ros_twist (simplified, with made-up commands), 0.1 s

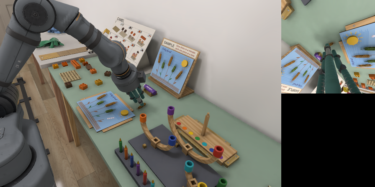R 568 127 783, 46 14 -88, -84 -25 -48, 27. Base. Camera 179 -456 1276, 47 69 -55, 83 -56 1

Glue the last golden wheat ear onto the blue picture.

twist: {linear: {x: 0.031, y: 0.011, z: -0.035}, angular: {x: 0.00, y: -0.01, z: -0.05}}
gripper: {position: 0.027}
cmd_vel: {linear: {x: 0.000, y: 0.000}, angular: {z: 0.00}}
